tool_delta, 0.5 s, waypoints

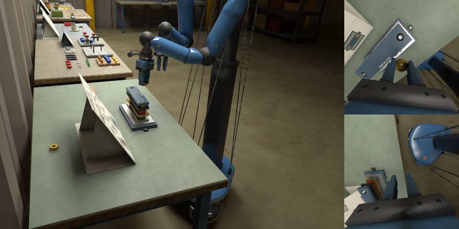R -36 491 1588, -6 99 -10, 91 9 41, 26. L -123 513 1402, -6 100 -1, 52 4 85, 32. Base. Camera 691, 2 44 90, 100 -5 0

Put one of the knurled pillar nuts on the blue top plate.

R500500500500500500500 L564484509496494478468 B500500500
